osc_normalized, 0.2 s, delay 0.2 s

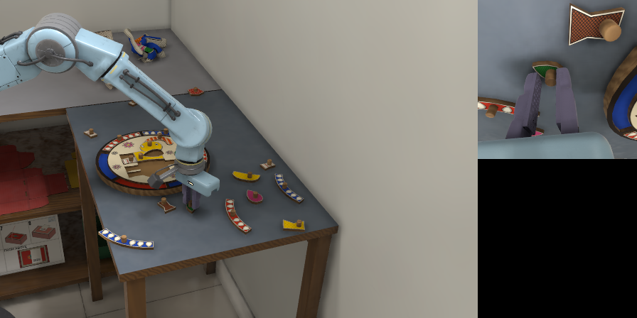R 641 -232 25, -1 0 -100, -47 88 1, 18. Base. Camera 292 -1278 831, 35 77 -53, 92 -38 6

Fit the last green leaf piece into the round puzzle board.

[0.000, 0.000, 0.000, 0.000, 0.000, 0.000, 1.00, 0.000, 0.000, 0.000]
